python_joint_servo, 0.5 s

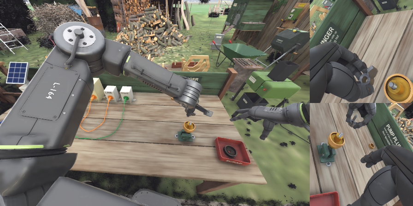R joints 82 83 -71 125 102 -63 -10, 421 -261 235, 0 1 -100, 63 78 1, 81, tips 12 -10 103, 20 89 104, 5 89 105, -8 34 55, -18 33 50. L joints 116 13 -115 110 68 -57 87, 479 -62 193, 0 0 -100, -94 35 0, 14, tips 13 -24 105, 20 -51 106, 5 -51 105, -9 -36 47, -18 -35 43. Torso joints 717. Base. Camera 132 18 571, 69 18 -70, 25 -97 0
right.servo_j([1.434, 1.454, -1.231, 2.176, 1.786, -1.104, -0.182])
right.gripper.move(0.081)
right.move_thumb(0.012, -0.010, 0.103)
right.move_index(0.020, 0.089, 0.104)
right.move_middle(0.005, 0.089, 0.105)
right.move_ring(-0.008, 0.034, 0.055)
right.move_little(-0.018, 0.033, 0.050)
left.servo_j([2.031, 0.226, -1.999, 1.921, 1.192, -0.994, 1.524])
left.gripper.move(0.014)
left.move_thumb(0.013, -0.024, 0.105)
left.move_index(0.020, -0.051, 0.106)
left.move_middle(0.005, -0.051, 0.105)
left.move_ring(-0.009, -0.036, 0.047)
left.move_little(-0.018, -0.035, 0.043)
torso.move(0.717)
base.move(0.000, 0.000, 0.000)

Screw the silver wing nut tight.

right.servo_j([1.436, 1.458, -1.229, 2.172, 1.791, -1.116, -0.197])
right.move_middle(0.005, 0.090, 0.105)
right.move_little(-0.018, 0.033, 0.049)
left.servo_j([2.000, 0.144, -2.003, 1.930, 1.148, -1.049, 1.671])
left.gripper.move(0.000)
left.move_thumb(0.014, -0.035, 0.102)
left.move_index(0.019, -0.044, 0.103)
left.move_middle(0.005, -0.046, 0.104)
left.move_ring(-0.009, -0.037, 0.047)
